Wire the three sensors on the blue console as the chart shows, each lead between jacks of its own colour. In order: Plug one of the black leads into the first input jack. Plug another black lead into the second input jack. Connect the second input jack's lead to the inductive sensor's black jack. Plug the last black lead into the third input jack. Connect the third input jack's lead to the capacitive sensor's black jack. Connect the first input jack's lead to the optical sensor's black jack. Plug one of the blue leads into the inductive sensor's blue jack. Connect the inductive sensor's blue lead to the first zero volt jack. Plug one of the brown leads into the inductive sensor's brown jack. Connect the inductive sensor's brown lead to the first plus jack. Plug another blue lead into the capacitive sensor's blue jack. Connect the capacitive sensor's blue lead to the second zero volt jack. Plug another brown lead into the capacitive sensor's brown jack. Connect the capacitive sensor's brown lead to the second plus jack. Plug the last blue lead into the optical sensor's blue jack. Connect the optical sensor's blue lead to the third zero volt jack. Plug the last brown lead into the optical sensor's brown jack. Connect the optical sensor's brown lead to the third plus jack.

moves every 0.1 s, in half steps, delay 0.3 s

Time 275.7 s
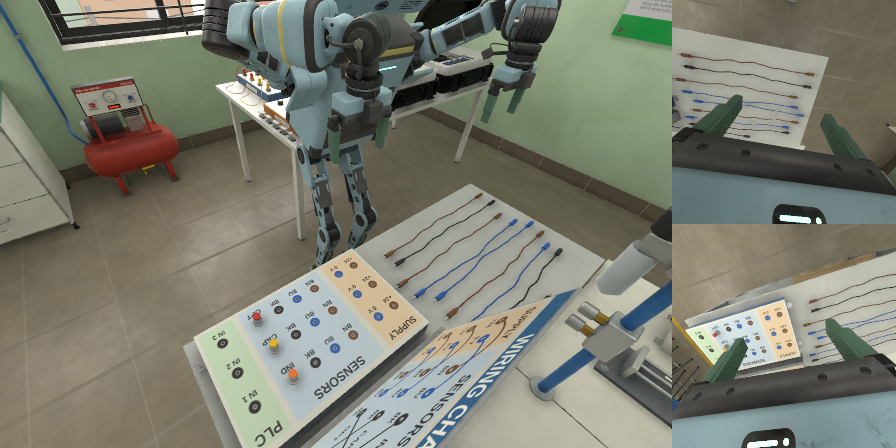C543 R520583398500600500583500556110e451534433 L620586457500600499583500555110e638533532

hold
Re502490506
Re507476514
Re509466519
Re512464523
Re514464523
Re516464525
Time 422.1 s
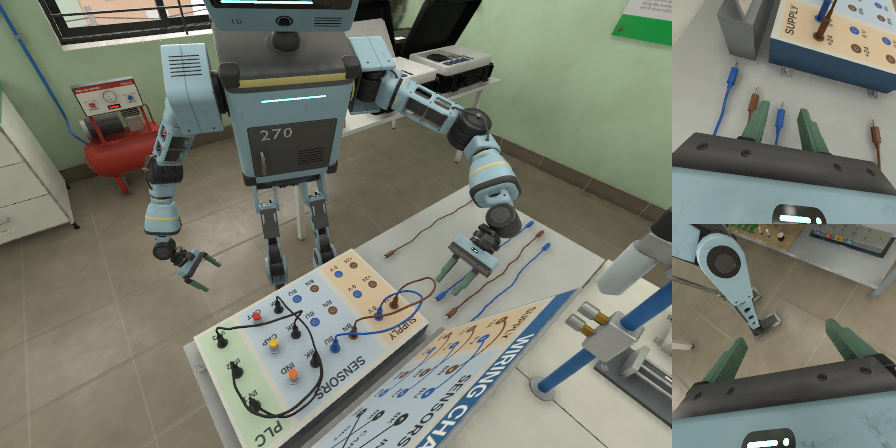C543 R387757441568573493485505401110e365645469 L579658363439565454439499579040e606599462

L496540498
L496544498
L498536500
L500524500
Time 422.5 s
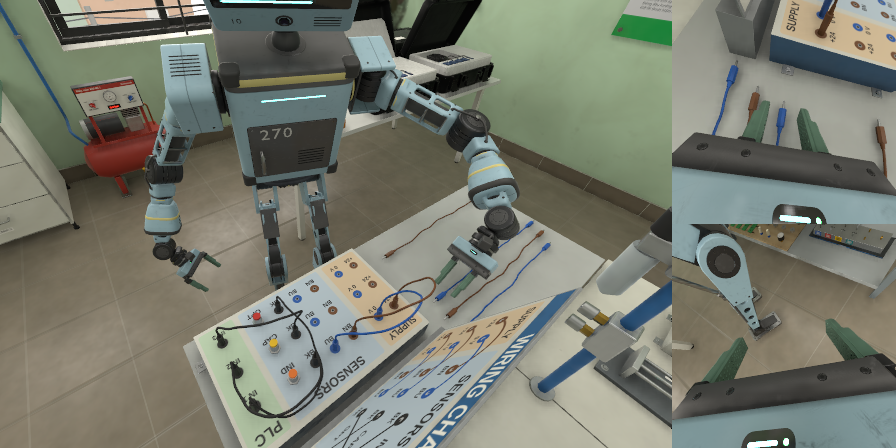C543 R387757441568573493485504401110e365645469 L579661363439564453439500579032e605600462

L500512500
L500508500500500500500
hold
hold
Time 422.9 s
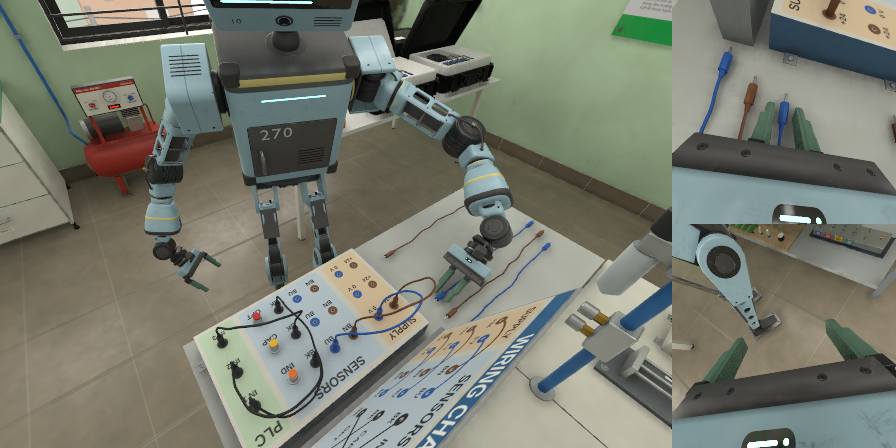C543 R387757441568573493485504401110e365645469 L578667363439564453439500579026e603605461

L500508500502500500474
hold
hold
hold
hold
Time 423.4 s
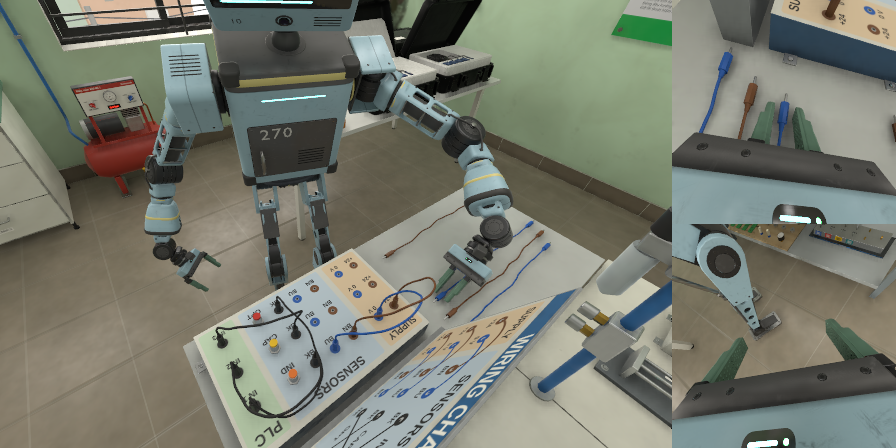C543 R387757441568573493485504401110e365645469 L578667363439564453439500579022e603605461

hold
L496484504
L492458505500502498500e515468509
L482430505489510485500
L465422513478520474500
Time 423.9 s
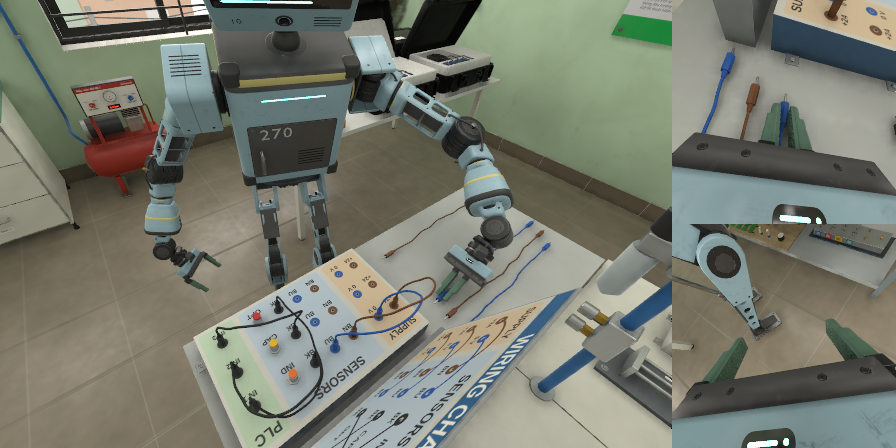C543 R387757441568573493485505401110e365645469 L578667363439564453439500579011e603604461

L445434522469526464500
L434448525465530458500
L428462525467532456500
L429470521469532456500
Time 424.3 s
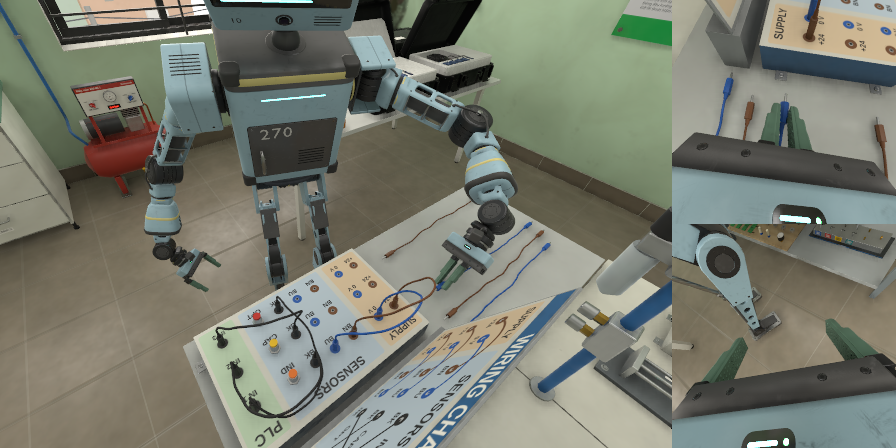C543 R387757441568573493485504401110e365645469 L573653365444567451448518584011e609594467

L431478515471534454500
L432482507473536454500e494472472
L434484497474536452500
L435488487474536450500
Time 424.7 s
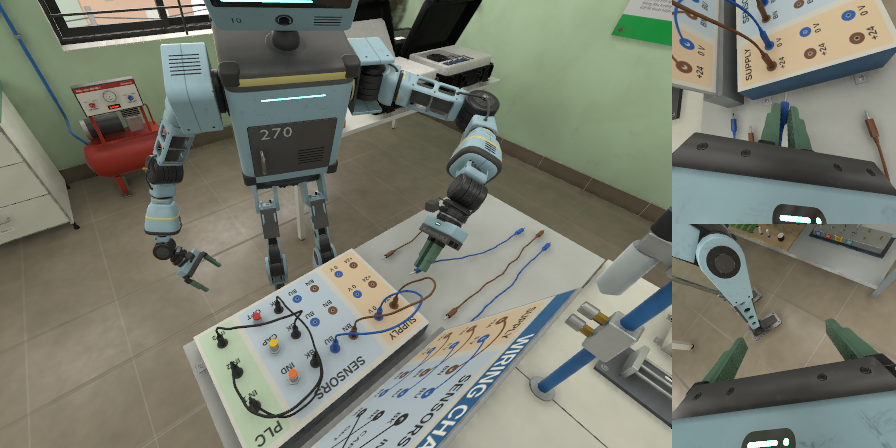C543 R387757441568573493485504401110e365645469 L559646370453570446476548584011e611588469

L438492478476534452500
L438496472478534449500
L440496468482536449500e458484425
L439498466484536449500e450478421
